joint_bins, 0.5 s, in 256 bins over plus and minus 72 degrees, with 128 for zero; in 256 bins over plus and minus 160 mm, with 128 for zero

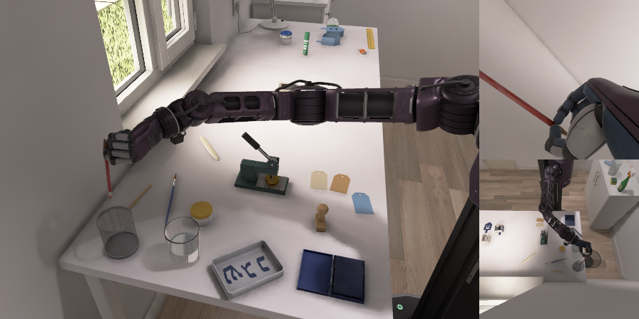R joints 68 53 -48 53 -70 23 39, 719 -456 311, 88 -47 0, 46 87 -16, 0, tips 15 28 91, 17 41 91, 6 37 52, -9 36 47, -19 35 42. Torso joints 601. Camera 788 198 737, -40 -69 -60, -87 50 -1

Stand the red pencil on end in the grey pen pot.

129 128 128 128 127 128 129 0 128 128 128 128 128 128 128 128 128 128 128 128 128 128 128 94
